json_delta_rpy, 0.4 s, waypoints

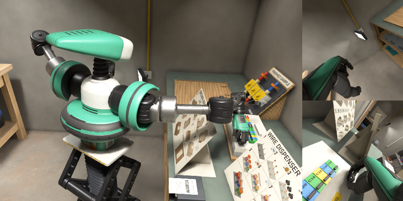R 427 -547 99, 0 -1 -100, -84 -54 0, 20, tips 14 28 124, 24 63 125, 6 63 125, -10 43 56, -22 42 51. L 404 290 249, 1 -1 -100, -83 -56 0, 38, tips 15 -10 124, 16 -83 126, 7 -44 74, -10 -41 66, -21 -39 59. Base. Camera -586 -634 826, 74 46 -49, 54 -84 3

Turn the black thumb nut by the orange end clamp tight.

{"right": {"position": {"x": -0.2, "y": -0.9, "z": -0.5}, "rotation": {"roll": 0.4, "pitch": -0.4, "yaw": -31.8}, "grip": 0.06, "thumb": {"thumb_x": 3.2, "thumb_y": 9.0, "thumb_z": -2.1}, "index": {"index_x": -0.1, "index_y": -2.9, "index_z": -1.0}, "middle": {"middle_x": 0.0, "middle_y": -1.0, "middle_z": -1.0}, "ring": {"ring_x": 0.0, "ring_y": 0.0, "ring_z": 1.0}, "little": {"little_x": 1.0, "little_y": -1.0, "little_z": 1.0}}, "left": {"position": {"x": 0.1, "y": -0.6, "z": 0.8}, "thumb": {"thumb_x": -0.7, "thumb_y": 0.4, "thumb_z": 0.0}, "index": {"index_x": 0.0, "index_y": -0.7, "index_z": 0.0}, "middle": {"middle_x": 0.0, "middle_y": 0.0, "middle_z": 0.1}, "ring": {"ring_x": 0.0, "ring_y": 0.0, "ring_z": -0.5}, "little": {"little_x": 0.5, "little_y": 0.0, "little_z": -0.3}}, "base": {"forward": -0.2, "left": -0.1, "turn_left": 0.0}}
